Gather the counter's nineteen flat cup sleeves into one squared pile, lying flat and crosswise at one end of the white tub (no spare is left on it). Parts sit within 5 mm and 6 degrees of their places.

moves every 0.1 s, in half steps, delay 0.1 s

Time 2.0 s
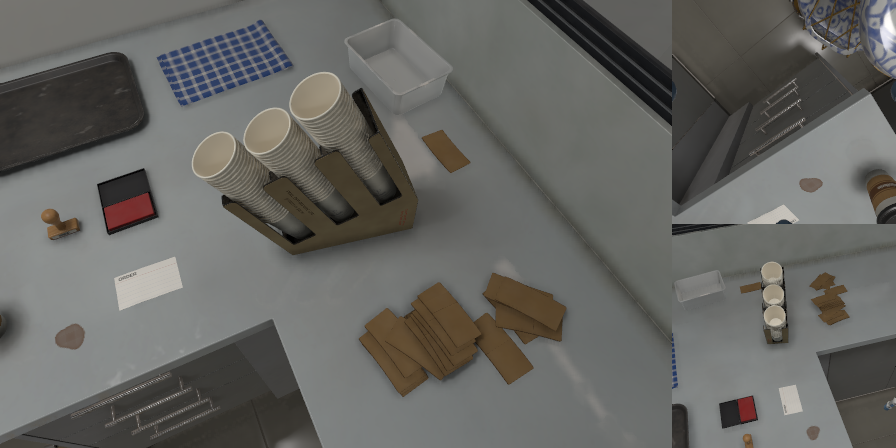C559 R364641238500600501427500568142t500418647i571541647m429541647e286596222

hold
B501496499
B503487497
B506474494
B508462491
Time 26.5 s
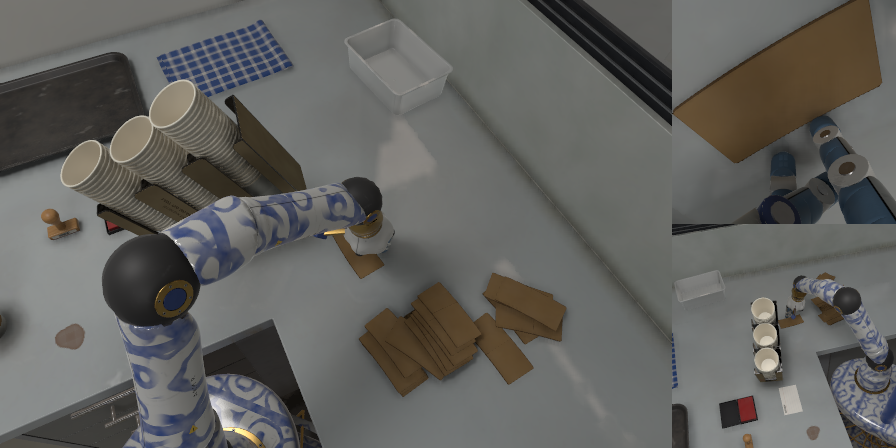C559 R510703354516597520552475582035t500534630i520517657m486508656e445606294

R465502454497522500500i494492498m501499499
R463502455498522501500i493491498m497501501
R463502458497522502500i494491498
R464502462496522501500i495492498
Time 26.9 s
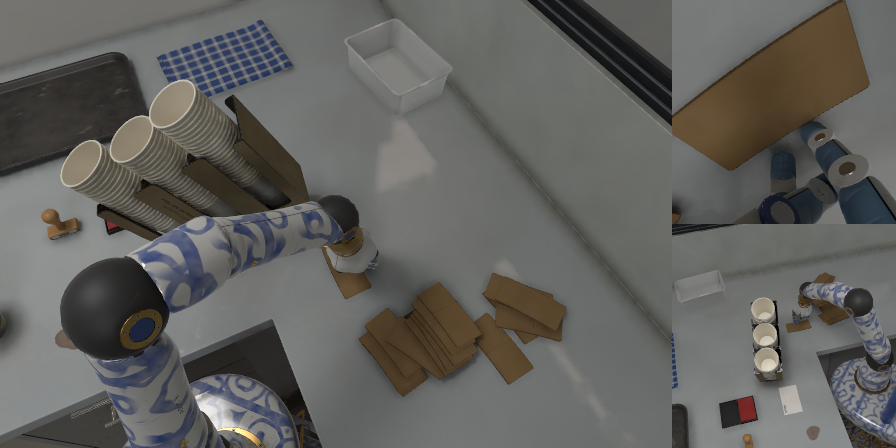C559 R502703345518597517564475573030t500534630i513512655m485509656e441602285

R465502468497518500500i496494498
R470502475497512500500i498495499m499499500
R479500483i500497499
R497488500496502505500i501498500
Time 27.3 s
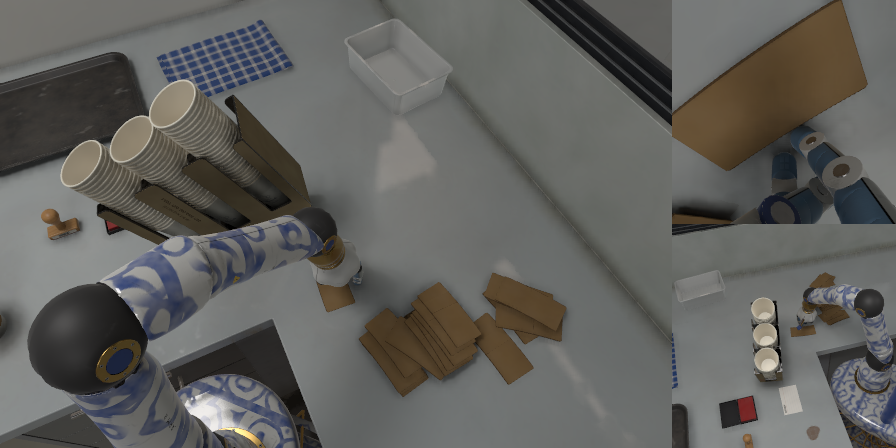C559 R496703339520597515570476567027t500534630i508509654m484509656e439599278

R516472513494500509500i502498500
R531450527487500516500i503503501m501499499
R536436534482500523500i503505501
R532440531483500524500i502505501m501500500
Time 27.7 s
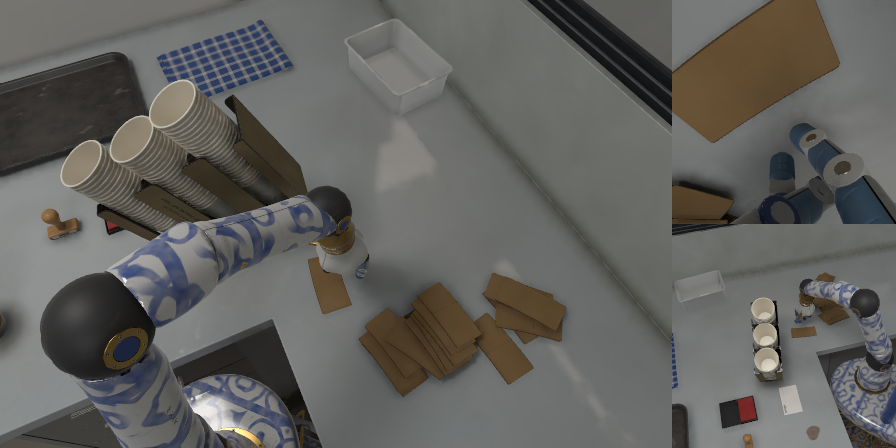C559 R501694344509599507572489569028t500534630i511510654m485507655e441602286

R524454524487500519500
R514472512491500511500
hold
R501498502
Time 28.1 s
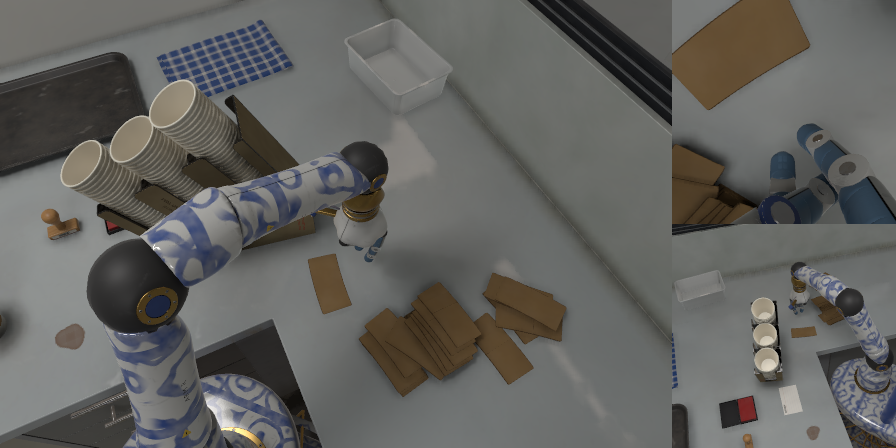C559 R504688347500600499572500569030t500534630i512512655m485508656e444606295

hold
Rt500499501i501500501
R500500500t500485512i510505502m491505501
Rt500454524i528514501m473516501
Rt500425523i545522495m457526496
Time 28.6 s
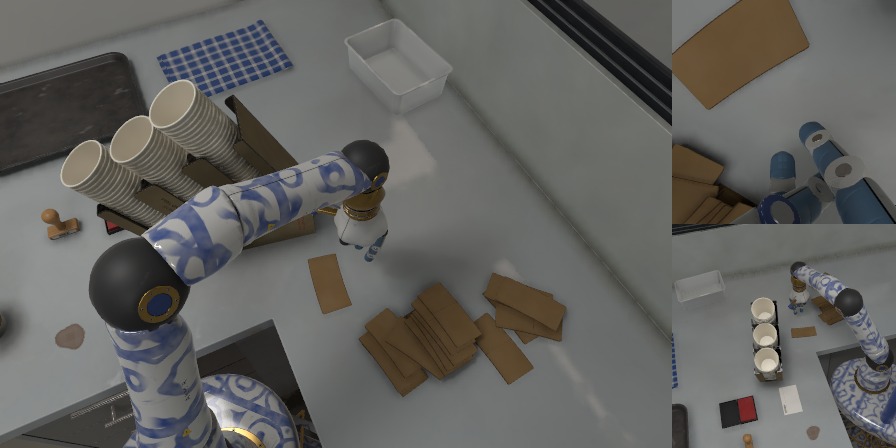C559 R504688347500600500572500569031t500524638i518515657m480510656e444606295

Rt500407505i544521492m460524493
Rt500434495i534516490m468519490
hold
Rt500486494
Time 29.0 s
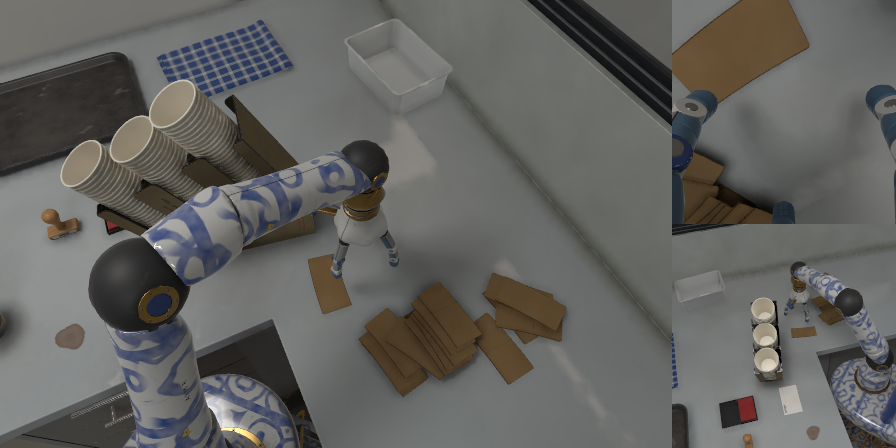C559 R504688347500600500572500569133t500427651i566538649m435537650e444606295

Ri503502498
R502500503502502499500t500499498i498500499m501500499
R512496516508508497500t500507500i493496500m506497500
R522490531514516495500t500513500i490494500m510495500
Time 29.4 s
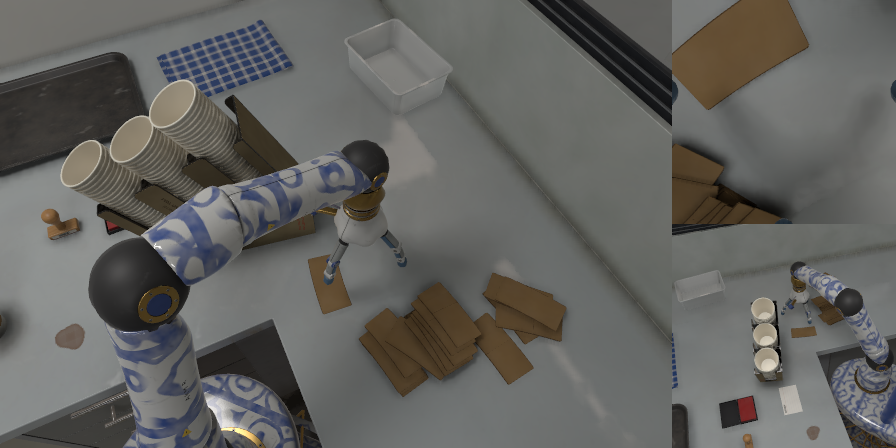C559 R504688347501600501573499568142t500421647i569540647m431540647e444606295

R533484547521524492500t500511500i490494500m509495500e502508513
R541482562529530492500t500507499i491495499m508495499e502510516
R543482568531532493500t500505499i491495499m508495499
R547480567533532494500t500504500i490495500m509495500
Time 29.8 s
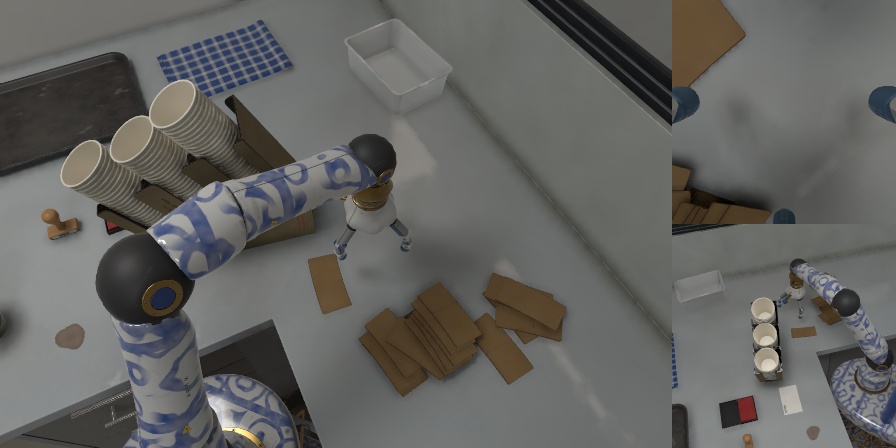C559 R511685359507599516584486553115t500434647i556532647m443533647e445609299

R546480568533532494500t500506500i489494500m510494500
R546480568535530495500t500507500i489494500m510494500
R544482569537528496500t500508500i490494500m510494500
R542484571536526499500t500508500i490494500m510494500
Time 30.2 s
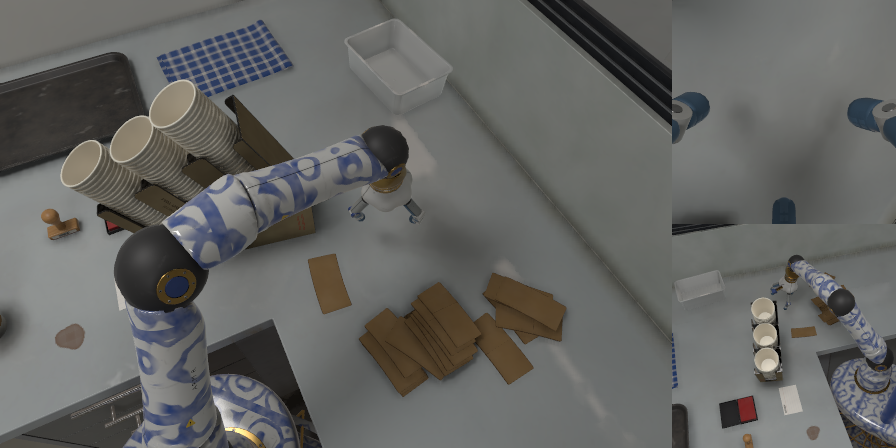C559 R521680373515592535592474528091t500442646i543525646m455526647e448611302

R536490575534520500500t500508500i490494500m510494500
R528496578534514500500t500508500i496497500m510495500e518518522
R522502580533506499500t500510500i496497500m505498500e519520523
R514506583532498497500t500512500i497498500m504498500e525522522
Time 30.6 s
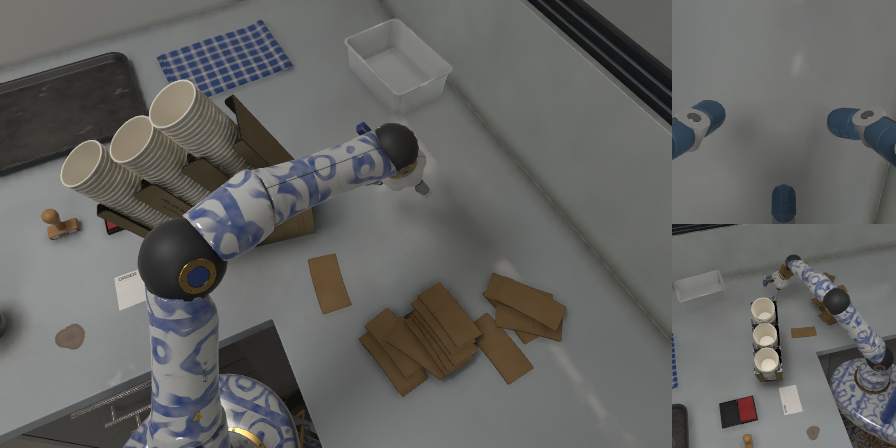C559 R528678389520582553595471509068t500452646i534520647m467519647e453615307

R505514584529492496500t500501500i498499500
R500516583527490496500t500506499i489494497m511493497
R498518584525488494500t500502500i499500500m500499500
R497520583526486492500t500505500
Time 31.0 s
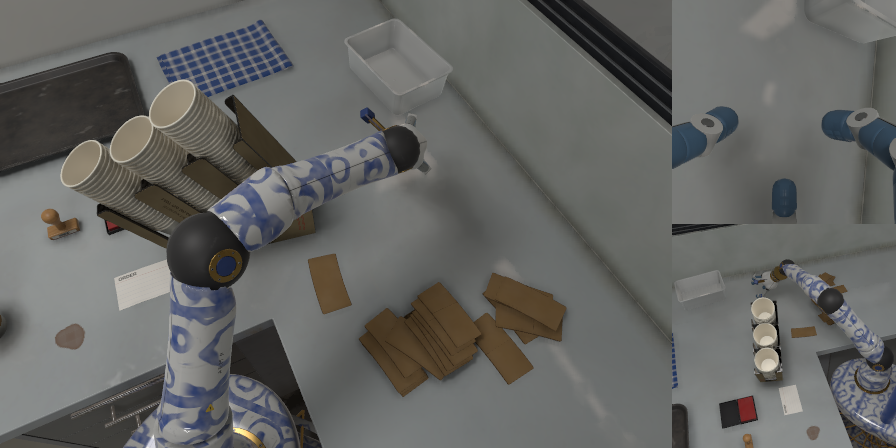C559 R529681407519570568594467508052t500460646i527516645m473515646e459621312

R497520583526486492500
R497520583526488492500t500502500
R498520584526488492500e533548530
R498520584524488493500e533556533
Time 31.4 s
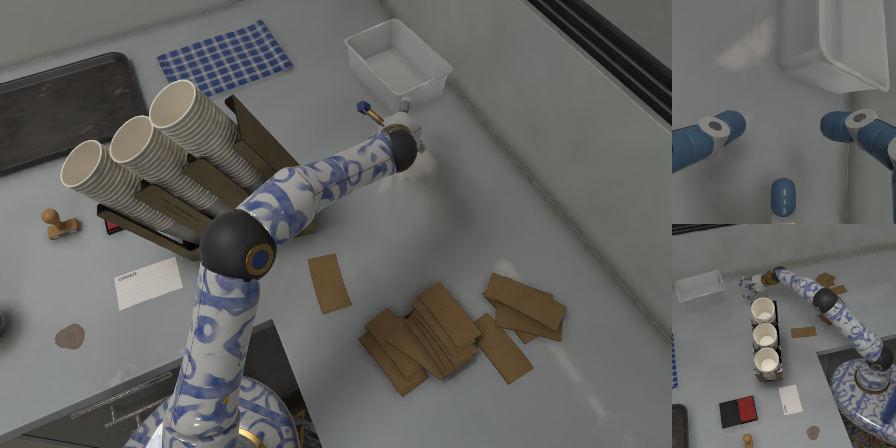C559 R529685425516557581591461510056t500464646i531518647m469517647e466630318

R501520585520492493500e534568537
R506518581515494494500e531578537
R508514567
R507510551
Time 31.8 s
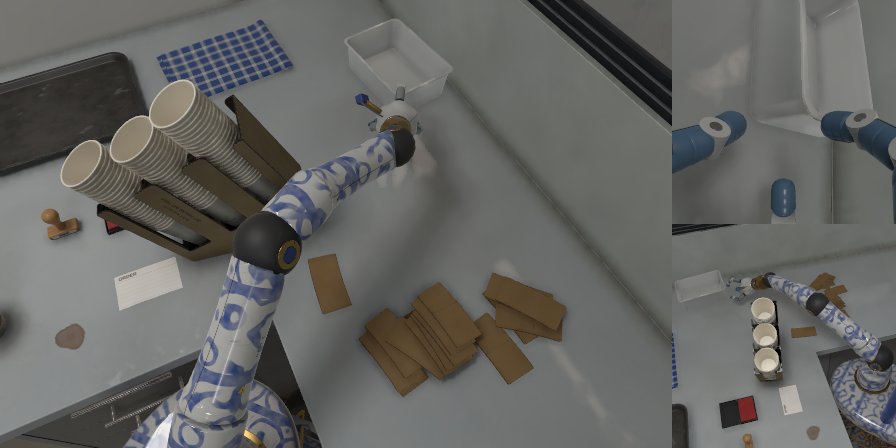C559 R530688442513547587589456510056t500464646i531518647m469517647e472645325

R504506527
R501502509
R500498503503500500500
hold
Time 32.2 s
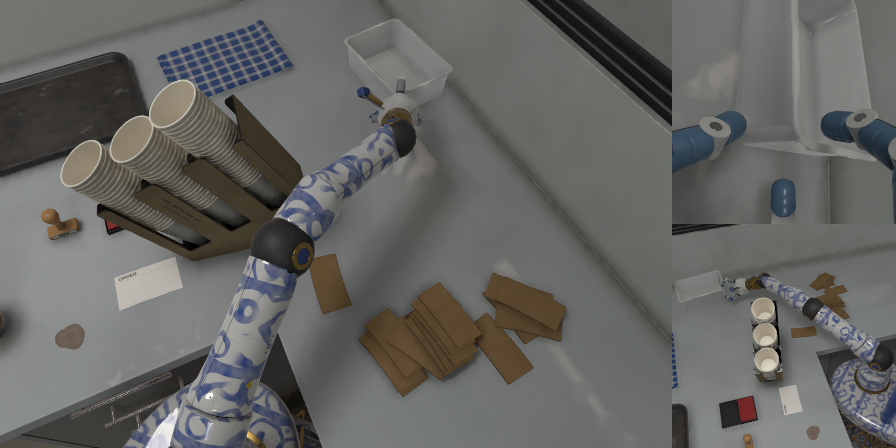C559 R530689447513546588589456510056t500464646i531518647m469517647e474650327

R500500500
hold
hold
R502508506
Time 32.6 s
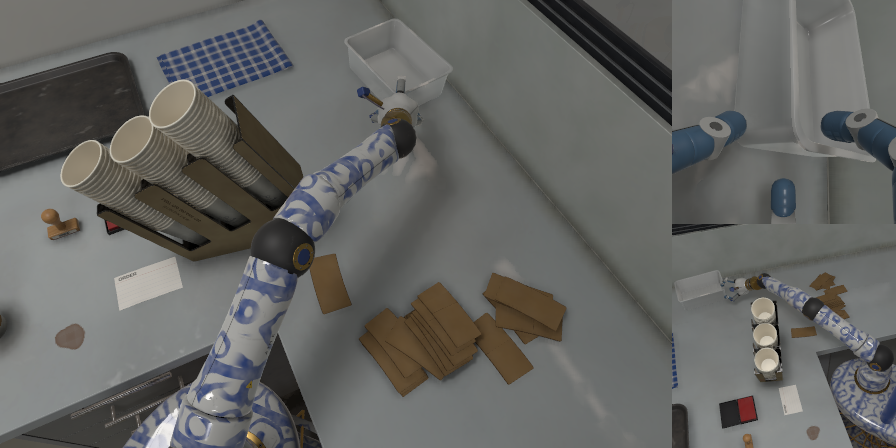C559 R530689447513545588589456510056t500464646i531518647m469517647e474650327

R502518510
R504524512
R502522510
R502520510
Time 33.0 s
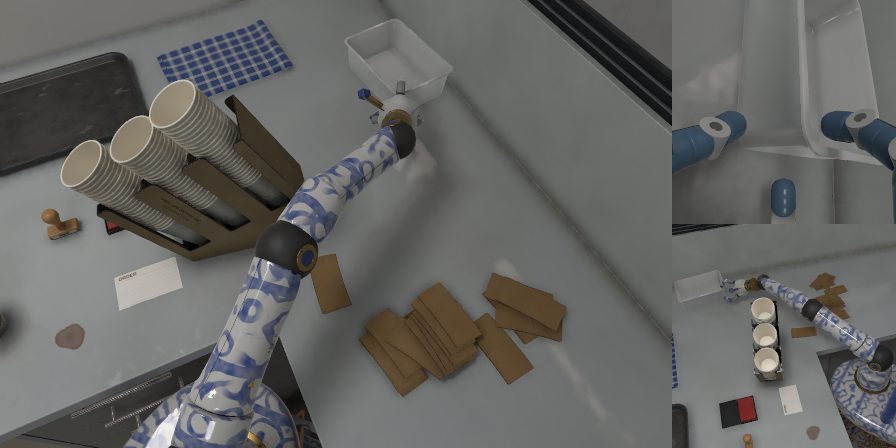C559 R531693449513546588589456510056t500464646i531518647m469517647e475655328

R504520509
R503522508
R501518504
R499510496
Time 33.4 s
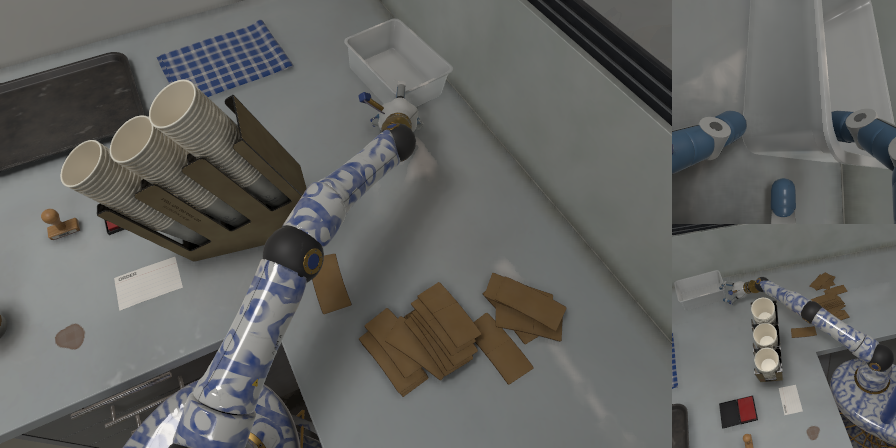C559 R531697450513546588589456510056t500464646i531518647m469517647e477659329

R499502488499500498500
R497498482497500500500
R495500479
R496498473496500501500
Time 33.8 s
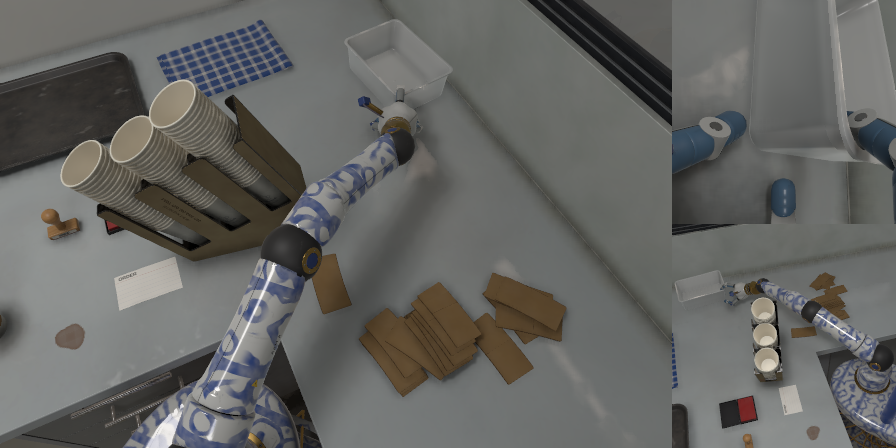C559 R531698448513546588589456510056t500464646i531518647m469517647e475654328

R495496469494502502500
R494496460491502501500i500499500
R494496453490500502500
R495494447488500504500
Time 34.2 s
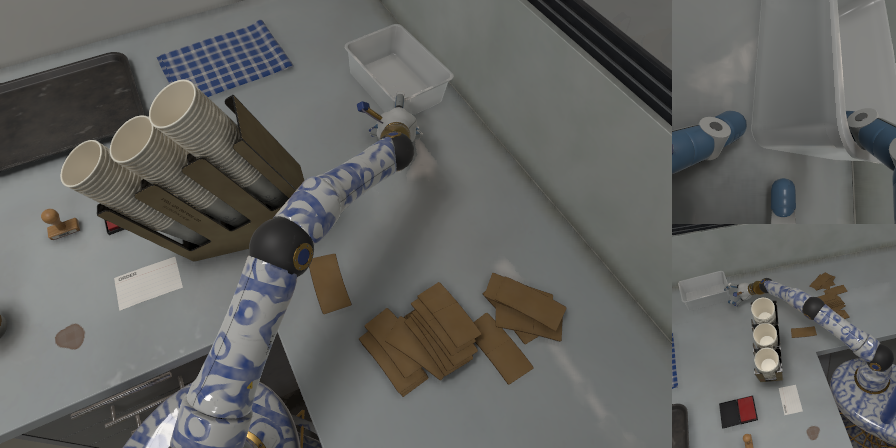C559 R530698441514550585589457511056t500464646i531518647m469517647e472644325

R496496446485502503500
R496494446485502503500e475460486
R496494446487502502500e475464486
R496494446487502502500
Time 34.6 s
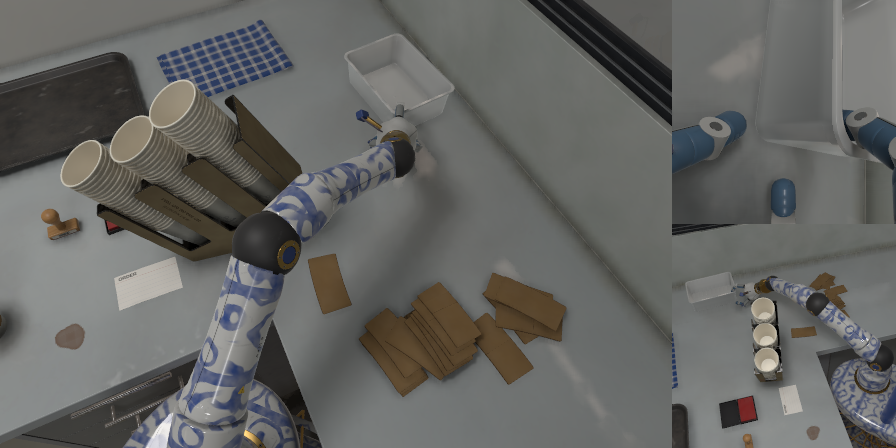C559 R529697430513558581590460514056t500464646i532518647m469517647e468635321

R495496447487502502500
R495496452487502502500
R498496455487500502500
R496496463490500502500
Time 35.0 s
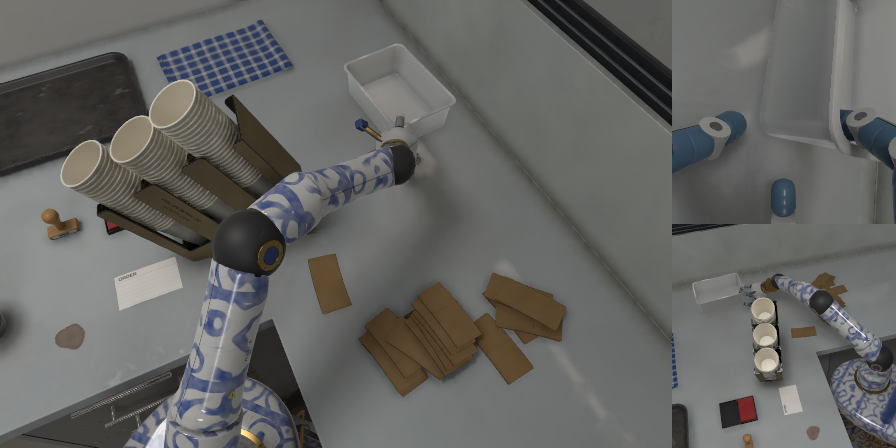C559 R528697419514564575591462516056t500464646i532518647m469517647e464629318

R499498474
R498500487496500501500
hold
Ri499500500
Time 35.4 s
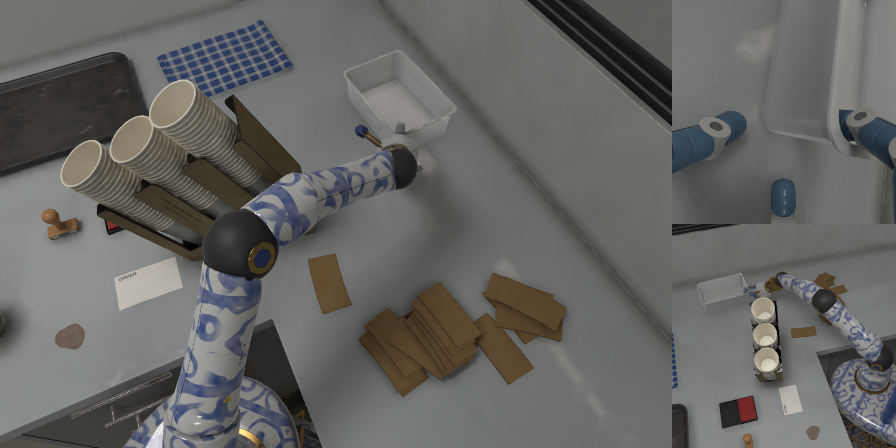C559 R528696414513568573591463518056t500464646i532518647m469517647e463627316

hold
R500498497
R500498490498502501500
R499498478496502501500
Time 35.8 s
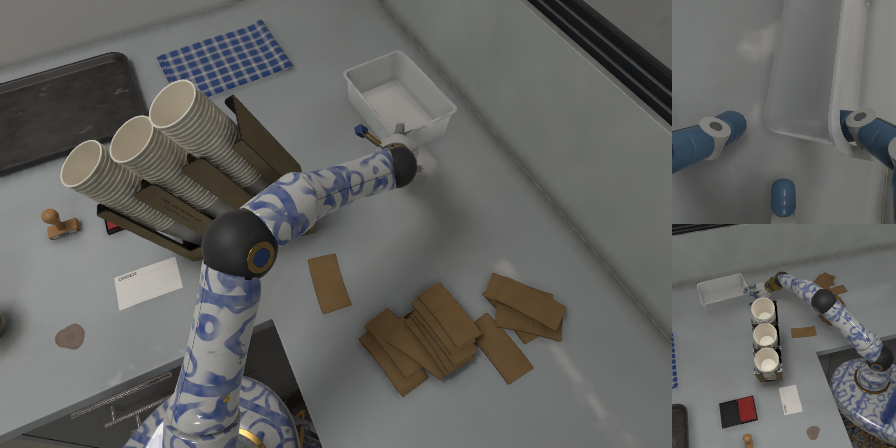C559 R528696414513568572591464518056t500464646i531518647m469517647e463627316

R497496465491500501500
R497494453490500502500
R493494441485502503500
R493494434483502504500
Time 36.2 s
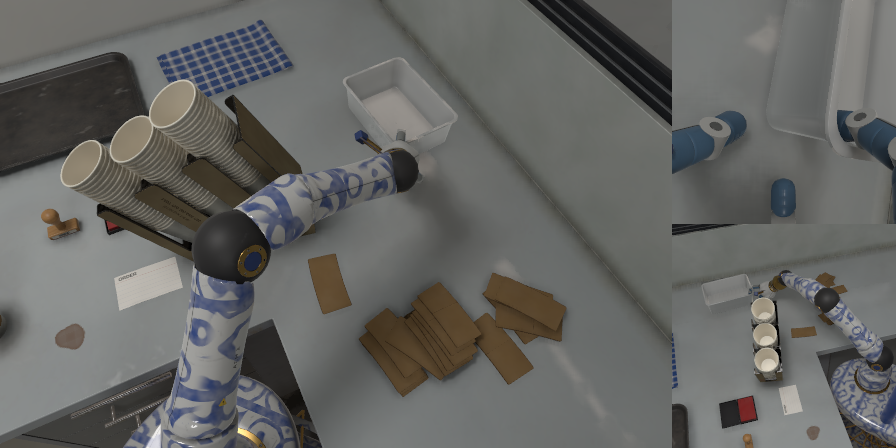C559 R527696404513573567592466520056t500464646i531518647m469517647e461622312

R494492429483502504500
R495494427485502503500e478472476
R494496429487502502500
R492496430488502501500
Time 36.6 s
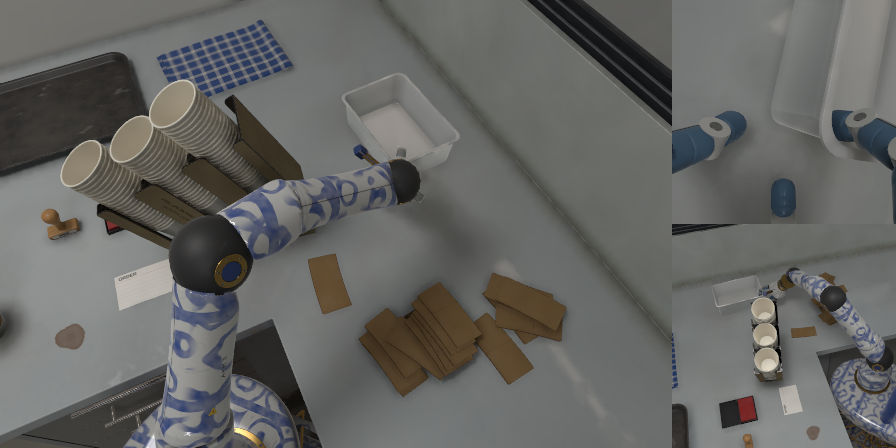C559 R525695389512580559593470522056t500464646i531518647m469517647e457616307

R494496429491502501500
R494498429
R495498427498502501500
R495498427498502501500
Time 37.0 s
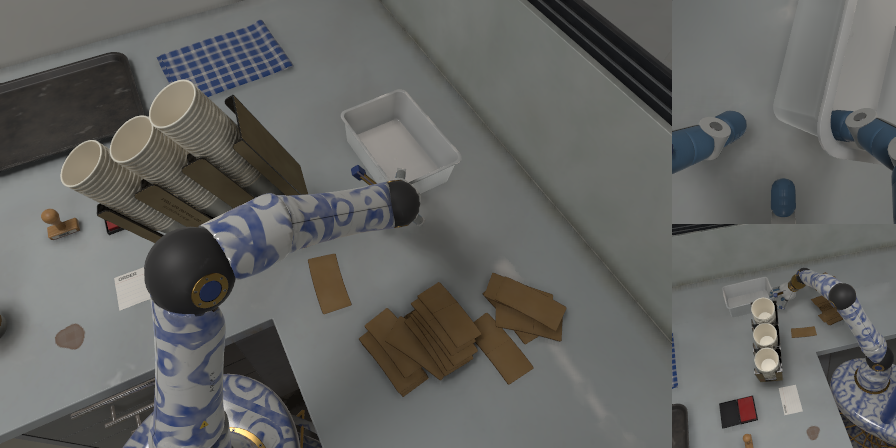C559 R524694375513581557593471521056t500464646i531518647m469517647e455609298

R493498427498502501500
R494500429498502501500
R494500429498502501500
R494500429
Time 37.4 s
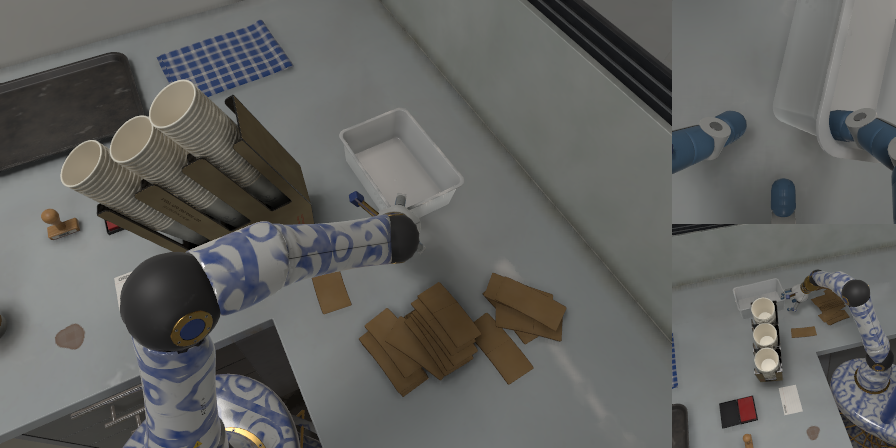C559 R523694359513581556594471520056t500464646i531518647m469517647e454603287

R494498429498502501500
R493498431
R495500437498502501500
R495500447
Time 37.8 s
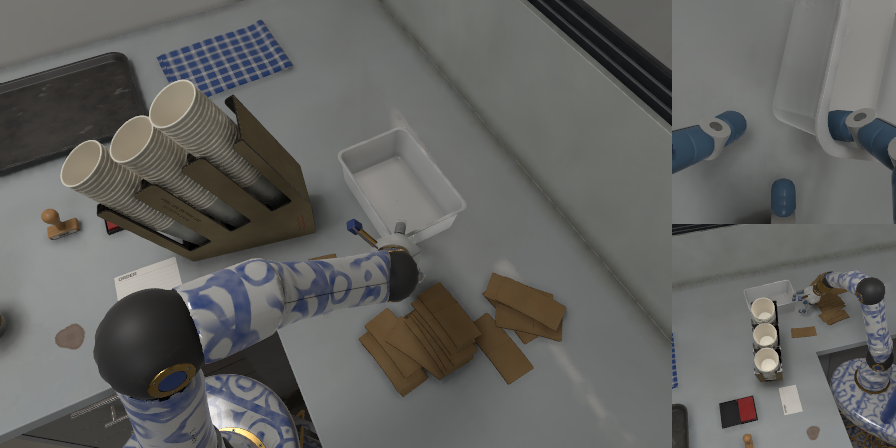C559 R522694345514582556594471518056t500464646i531518647m469517647e453599275

R497500461
R499500474
R501500487
hold
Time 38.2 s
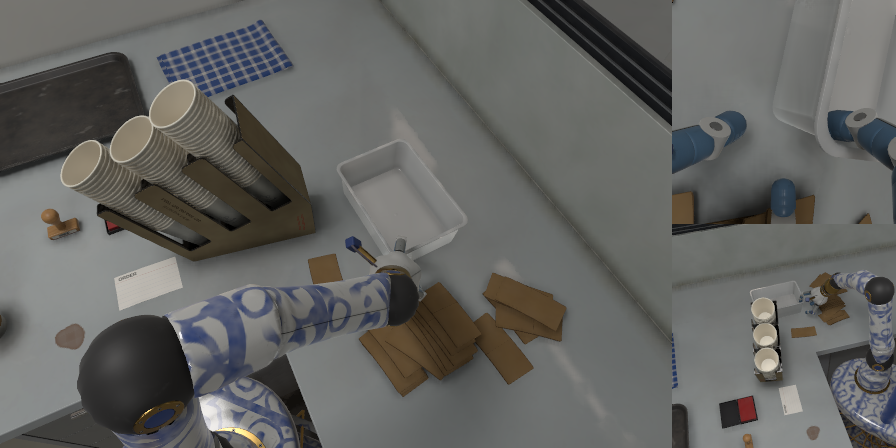C559 R521694339514582556594471518056t500464646i531518647m469517647e453598270

hold
hold
R501486504t500494500i506504500m495503500
R502468510t500489501i512507500m490506500
R502442506t500485500i515509500m486508500
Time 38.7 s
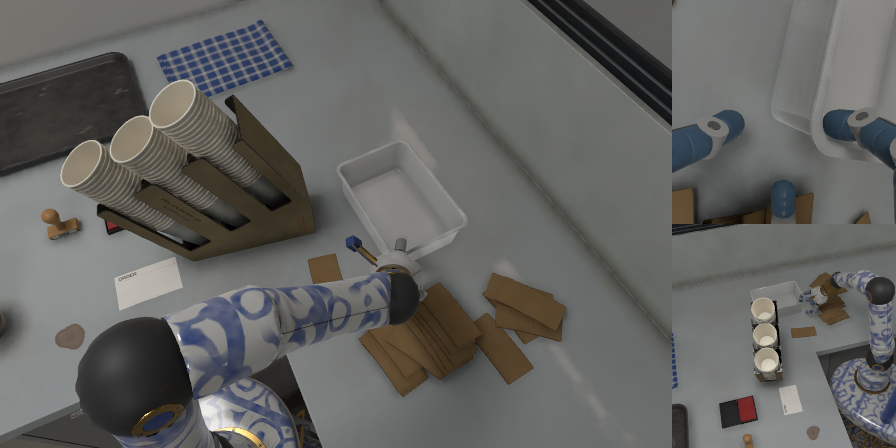C559 R521691340514582556594472518067t500458647i536521647m465520647e453598269

R499424498498496497500t500486500i513507500m487508500
R491432491491476484500i507504500
R484454492482450471500
R481484494475434464500
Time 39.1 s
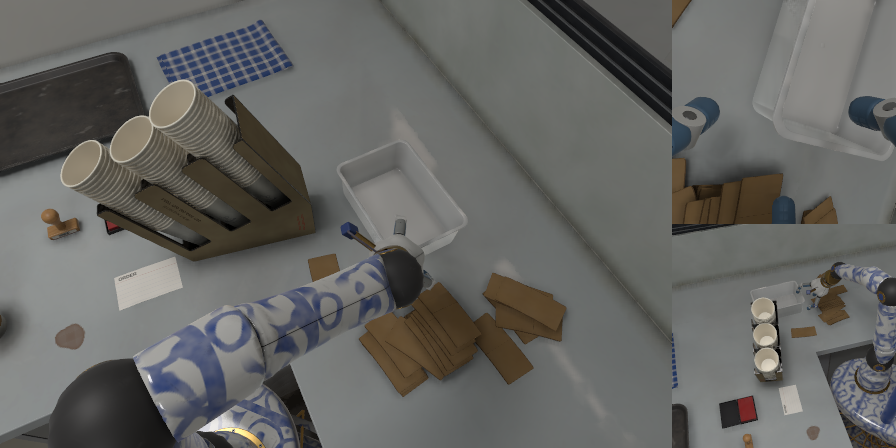C559 R520678339513584553586463536094t500445647i548527647m452527647e451596259

R478502493472428464500
R477512494473426465500
R477514494474424467500
R477514494474422470500
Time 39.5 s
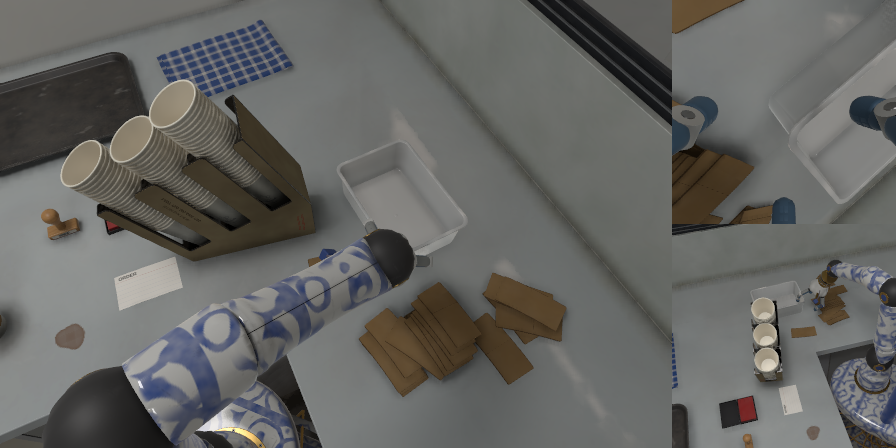C559 R515680337511590542543457580095t500444647i548528647m452528647e451596259

R477512494475422471500
R477512494477420474500
R477512494477420477500
R478514493475420478500
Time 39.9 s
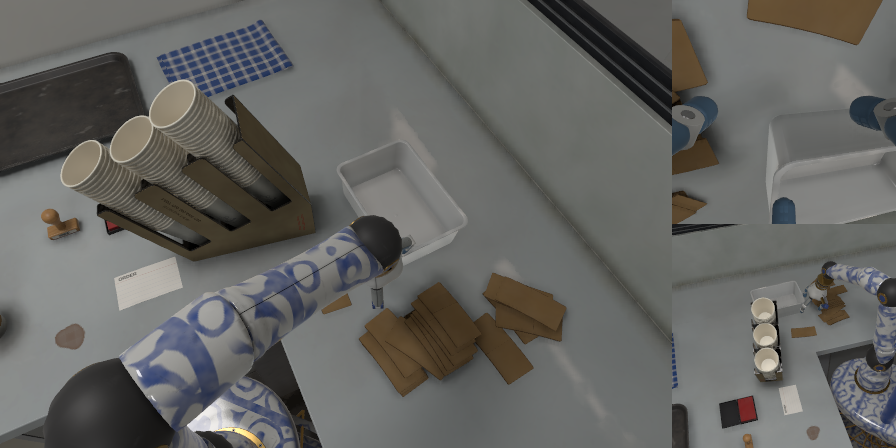C559 R510682336508594532483470594095t500444647i548528647m452528647e450597262

R478514493476418480500
R478512493479416483500
R477512494478416486500
R477514494479416488500
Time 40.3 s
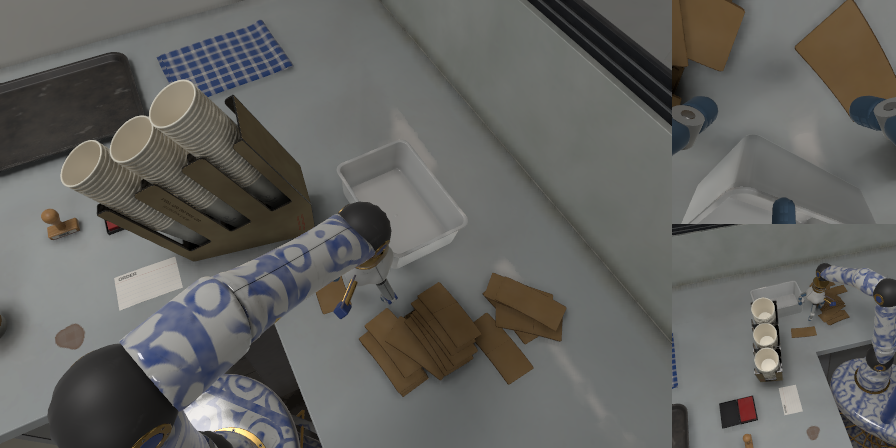C559 R505685334505598520429490570095t500444647i548528647m452528647e450597265

R477514494480416492500
R478512493481416494500e493504525
R478512493482416495500
R478512496483420497500
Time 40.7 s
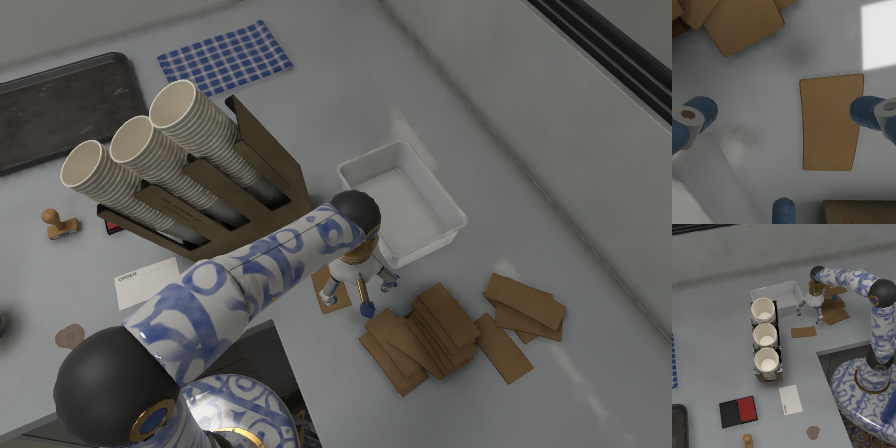C559 R500688332502600508401501517095t500444647i548528647m452528647e449598269

R482510495486430500500
R488508496490446502500
R490506497492464503500
R494504499496482501500
